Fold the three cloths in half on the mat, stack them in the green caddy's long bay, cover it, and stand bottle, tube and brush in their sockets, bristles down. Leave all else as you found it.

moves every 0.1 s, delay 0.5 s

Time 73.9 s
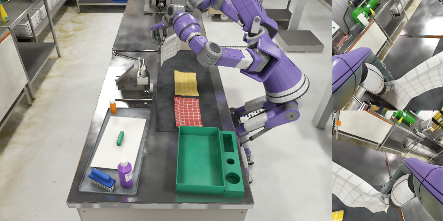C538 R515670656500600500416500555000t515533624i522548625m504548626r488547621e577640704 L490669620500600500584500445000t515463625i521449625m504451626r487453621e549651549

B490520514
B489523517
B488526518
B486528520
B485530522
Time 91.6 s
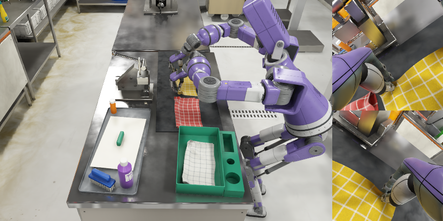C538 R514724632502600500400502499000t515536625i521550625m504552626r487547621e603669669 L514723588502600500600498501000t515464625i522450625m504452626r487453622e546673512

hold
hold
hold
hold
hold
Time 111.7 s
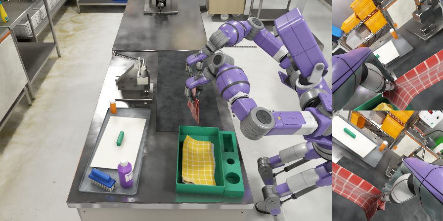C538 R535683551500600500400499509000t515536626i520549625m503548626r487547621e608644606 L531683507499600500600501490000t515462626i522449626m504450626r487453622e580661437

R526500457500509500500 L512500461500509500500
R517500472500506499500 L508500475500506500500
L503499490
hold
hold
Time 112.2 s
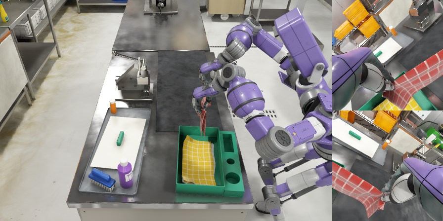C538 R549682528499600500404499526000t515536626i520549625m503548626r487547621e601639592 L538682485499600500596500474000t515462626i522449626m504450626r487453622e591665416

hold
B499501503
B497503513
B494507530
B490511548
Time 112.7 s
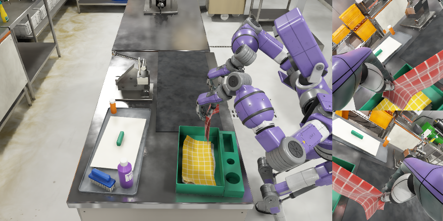C538 R554682521500600500405500532000t515536626i520549625m503548626r487547621e599637586 L540682479499600500595501468000t515462626i522449626m504450626r487453622e595667411

B487514560
B487515563
B488514559
R500500501 B490511547
B494507529
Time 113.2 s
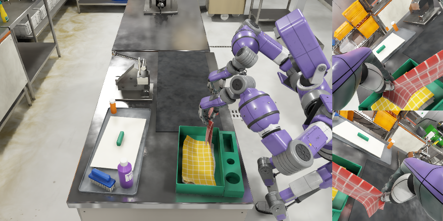C538 R555683505500600500402500522000t515536626i520549625m503548626r487547621e596637577 L546682462500600500598500478000t515462626i522449626m504450626r487453622e605667402

hold
hold
hold
hold
hold
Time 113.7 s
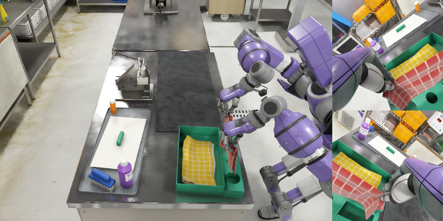C538 R563682478500600500400500506000t515536626i520549625m503548626r487547621e590637553 L561682434499600500600501495000t515462626i522449626m504450626r487453622e631667384

hold
hold
hold
hold
hold
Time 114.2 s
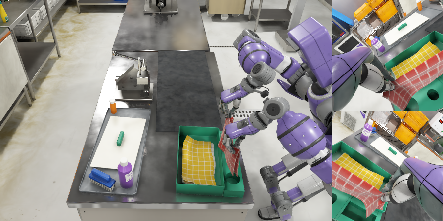C538 R563682479500600500400500506000t515536626i520549625m503548626r487547621e590637554 L560682435500600500600500494000t515462626i522449626m504450626r487453622e631667384

hold
hold
hold
hold
hold
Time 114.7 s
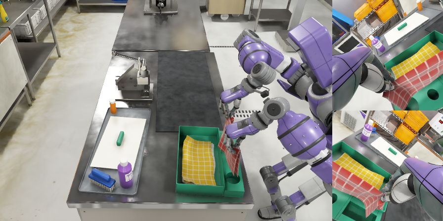C538 R563682479500600500400500506000t515536626i520549625m503548626r487547621e590637553 L560682435500600500600500494000t515462626i522449626m504450626r487453622e631667384

hold
R498514500 L498514500
R494527499500500501500 L494527500
R484530500500500502500 L485531500500500502500
R477524501500499504500 L477524501501500504500
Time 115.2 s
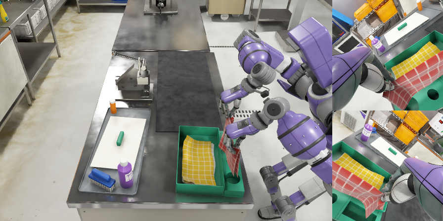C538 R563682479500600500400500506000t515536626i520549625m503548626r487547621e590637553 L560682435500600500600500494000t515462626i522449626m504450626r487453622e631667384

R472519502500499506500 L472519502501500505500
R471517502500500506500 L471516502500500506500
R471517502500501506500 L472516502500500507500
R473517502500500507500 L473517502501500507500
R475517502501500508500 L475518502501500508500e495509504
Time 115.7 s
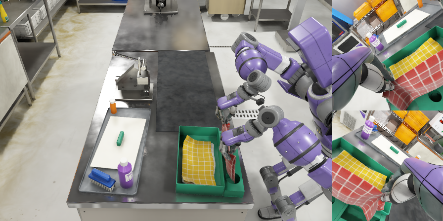C538 R557693479497600500400497505000t515536626i520549625m503548626r487547621e587643554 L554693435497600500600503494000t515462626i522449626m504450626r487453622e631672384

R476518502501500508500 L476519502500500508500
R477519501500500508500 L477519501500500508500
R478520502500500508500 L478520501501500508500
R479521502500500507500 L479521501501500507500
R480522501500500506500i500495498 L481522501501500507500
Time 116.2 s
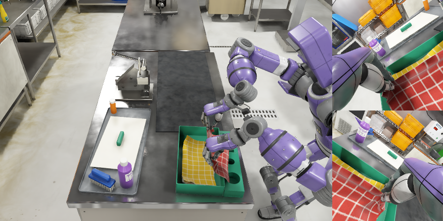C538 R542702480486599501401486505000t515536626i520549625m503548626r487547621e585649553 L540702436486599501599514494000t515462626i522449626m504450626r487453622e626677387

R483522501500500505500 L483522501500499505500
R487521501500500504500 L487522501500499503500
R489521501 L489522501500500502500
R492519501 L492519501
R495513500 L495512501
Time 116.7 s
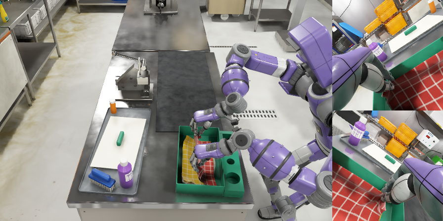C538 R530712480474596502404474505000t515536626i521549625m503548625r487547621e582656551 L528712437474596502596526494000t515462626i522449626m504450626r487453622e624684389

hold
hold
hold
hold
R500499501t501513496i500497499m501498499r500501501 L500499499t501490496i499505498m500500499r500497500
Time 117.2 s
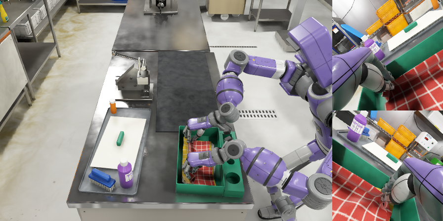C538 R525722481471596502405470505000t515536626i521549625m503548625r487547621e581662550 L522722437471596502595529495000t515462626i522449626m504450626r487453622e622690392

R500498501t501504498i500508502m501506500r500509501 L500498500t500502498i500494500m499490500r500489501
R500494500t500495498i500514501m501512499r500513501 L499495500t500515499i500483501m500479500r499480501
R500489500t500491499i500512500m500516500r500514500 L500491500t500520499i499480500m500482500r500479500e499493499
R503482500500500499500t500489500i500512498m500513500r501508499 L501486500t500517500i499483499m500485500r501486499e500491498
R507477501500500498500t500494500r500507499 L504482500500500499500i500491499m500492500r501490499e501489497
R515471508500498496500 L511476499500500496500r500494499
R522470518500497494500e510477527 L517473498500500494500i500498500r500496500
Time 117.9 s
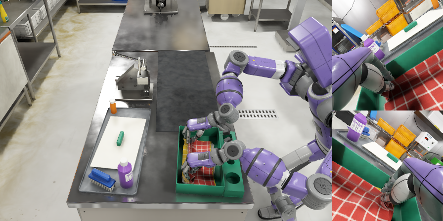C538 R525721481470596502405470505000t515537625i521552626m504552625r487552622e581662550 L522721437471596502595529495002t515462624i521446626m504445625r487446622e622689392

R524473533500495494500e514479542 L514480499
R522479543500493495500 L506493501499500498500
R519482549501492496500
R519482551501492496500
R520482551501492496500
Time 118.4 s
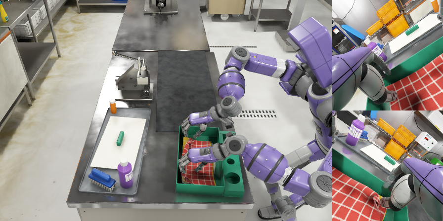C538 R530709484475597501403475503024t515527624i521567625m504567625r487566621e584654556 L526711436475597502597525495042t515482624i521425625m504425625r487425621e622683390

R521482549500492496500
R520482550500492497500e536515551
R520481551500492497500e537522547
R519483551501493496500e537523541
R519482550501493496500e537521534
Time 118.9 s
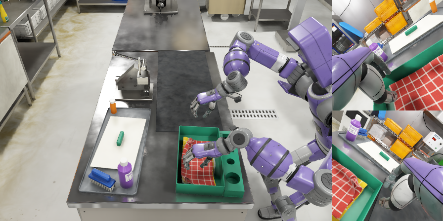C538 R540699506481598499402481491024t515527624i521567625m504567625r487567621e595650585 L528709437476597501597524495042t515482624i521425625m504425625r488424622e623682390

R519482549501492496500e538520530
R519483548501492497500
R512490530 L500500500
R504496511
R499500501500500499500
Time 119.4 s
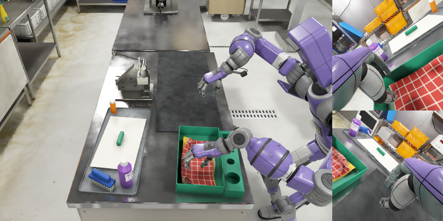C538 R551689534487599497404487477024t515527624i521567625m504567625r487567621e614660608 L528709437476597501597524495042t515482624i521425625m504425625r488424622e623682390

hold
R500500500500500499500 B501500499
B505498492
B512496479
B522493464
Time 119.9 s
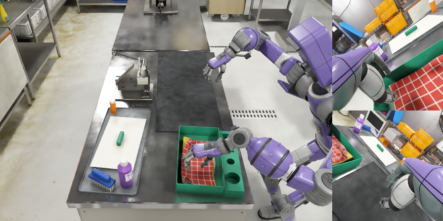C538 R556684547490599497405489470024t515527624i521567625m504567625r487567621e625664615 L528709437476597501597524495042t515482624i521425625m504425625r488424622e623682390

B531490450
B538488439
B542486431
B545484425
B546484423
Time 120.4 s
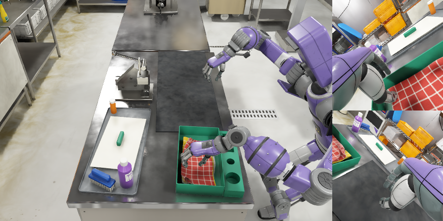C538 R556684552490599497404490473024t515527624i521567625m504567625r487567621e626664619 L523709443476597502597524491042t515482624i521425625m504425625r488424622e612682394

B546484424
B541486432
B536487440
B530489449
B522493464
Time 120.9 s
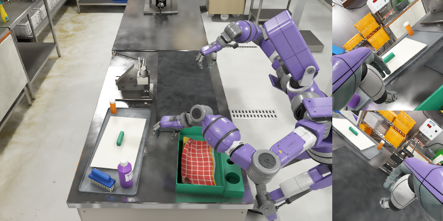C538 R550684587490599500401490497024t515527624i521567625m504567625r487567621e635664635 L492709488478597507592524468042t515482624i521425625m504425625r488424622e565682422

B513496479
hold
hold
hold
hold
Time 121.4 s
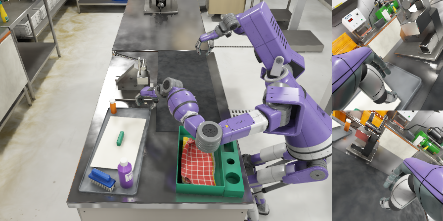C538 R552685620490600501402490519024t515527624i521567625m504567625r487567621e645664647 L474709537480597512583523449042t515482624i521425625m504425625r488424622e534682452

hold
hold
hold
L491502479499496498500
L481504458498491495500
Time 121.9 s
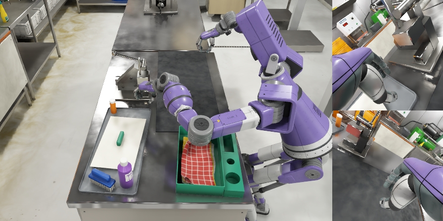C538 R553684623490599502403490521024t515527624i521567625m504567625r487567621e646664648 L473709541480597513581524447042t515482624i521425625m504425625r488424622e532682454

L476504447498489494500
L476504447498489494500
L476504447497489494500e507494484
L477504448497489493500e506492487
L476504447497488494500
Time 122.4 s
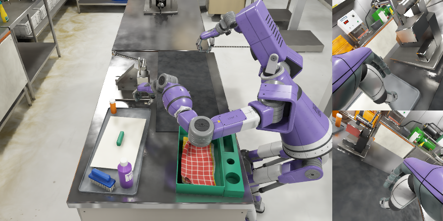C538 R553684623490599502403490521024t515527624i521567625m504567625r487567621e646664648 L468710531483598509586519453042t515482624i521425625m504425625r488424622e533682451

L476505448497489494500
L476505447497489494500
L478504450498489494500
L486502468
L495501488499497499500
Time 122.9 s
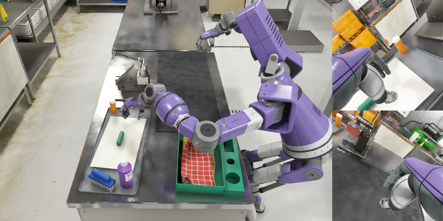C538 R553684623490599502403490521024t515527624i521567625m504567625r487567621e646664648 L458712506492600504595508469042t515482624i521425625m504425625r488424622e537679443

hold
hold
L494510502
L489519504
L491522504
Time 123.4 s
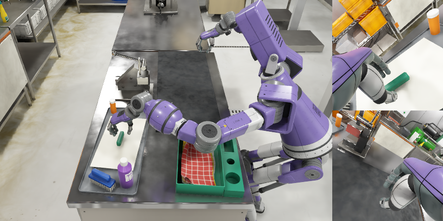C538 R553684623490599502403490521024t515527624i521567625m504567625r487567621e646664648 L450714486500600501598500482042t515482624i521425625m504425625r488424622e537679443

L496518502
L499516500
L500514500e502502498
L500508500
L500502500
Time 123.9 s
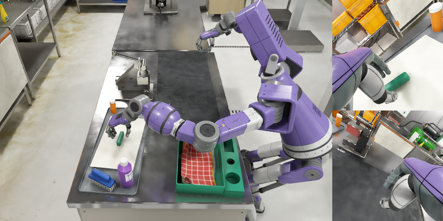C538 R553684623490600502403490521024t515527624i521567625m504567625r487567621e645664648 L447720487500600500598500483042t515482624i521425625m504425625r488424622e535681446

hold
hold
hold
hold
hold
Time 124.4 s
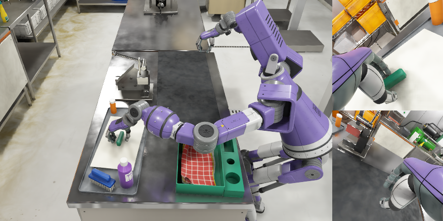C538 R553684623490600502403490521024t515527624i521567625m504567625r487567621e646664648 L447725487500600500598500483042t515482624i521425625m504425625r488424622e536682445

L500500499
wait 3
Lt500495500i500505500m500505500r500505500
hold
Lt500495500i500505500m500505500r500505500
Lt500496500i500505500m500505500r500505500
Lt500496500i500505500m500505500r500505500
Li500505500m500505500r500505500
Lt500496500i500505500m500505500r500506500
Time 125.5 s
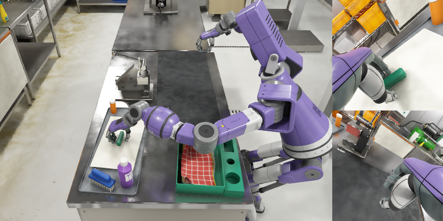C538 R553684623490600502403490521024t515527624i521567625m504567625r487567621e646664648 L447725487500600500598500483035t515479624i521428625m504428625r488428622e536683445

Lt500496500i500505500m500505500r500506500
Lt500496500m500505500r500506500
Lt500496500i500500499m500506500r500506500
Lt500496500i500499500m500506500r500506500
Lt500495499i500504499m500502499r500502499
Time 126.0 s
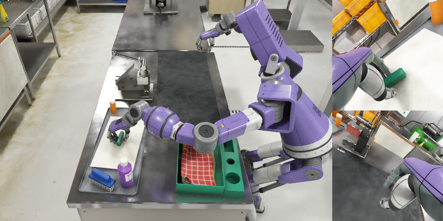C538 R553684623490600502403490521024t515527624i521567625m504567625r487567621e646664648 L447725487500600500598500483023t515473624i521436626m504436625r488436622e536683445

Lt501484495i500510497m500503497r500503499
Lt502474490i499515495m501506496r501505498
Lt503472489i499514495m501508496r501505498
Li499515495
hold
